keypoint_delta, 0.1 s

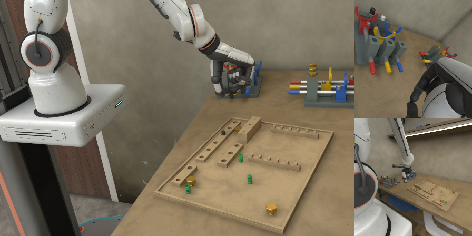R 115 463 1104, 0 100 -1, 88 1 47, 0, tips 24 52 154, 26 78 157, 9 64 89, -14 61 80, -31 59 72. Base. Camera 541, -6 42 90, 99 13 0

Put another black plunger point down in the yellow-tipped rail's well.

R511485547503500499500500503t500507497i501494497m500499500r500500500l501500500 B500500500
